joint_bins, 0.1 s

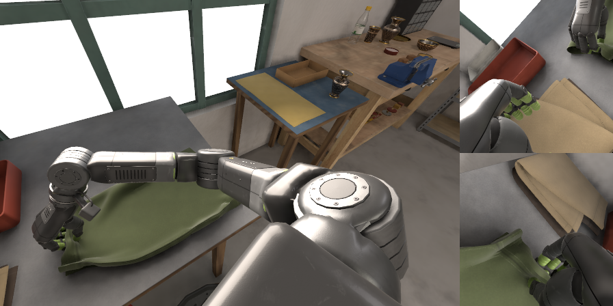R joints 58 13 -59 83 68 -73 -32, 470 57 16, 0 -4 -100, 6 100 -4, 1, tips 16 46 120, 20 62 125, 4 62 124, -13 59 122, -28 61 109. L joints 22 56 2 124 70 -88 2, 413 312 151, 0 0 -100, -87 50 0, 62, tips 15 -9 125, 21 -85 126, 4 -86 125, -12 -86 122, -28 -88 109. Torso joints 249. Base. Head -48 45. Camera 85 -58 556, 41 -53 -74, -74 -67 6

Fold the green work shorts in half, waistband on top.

128 128 128 128 128 128 128 0 128 129 127 128 127 127 128 127 128 128 127 128 128 128 128 128 128 128 128 128 128 128 166 128 128 128 128 128 128 128 128 128 128 128 128 128 128 128 128 128 128 128 128 128
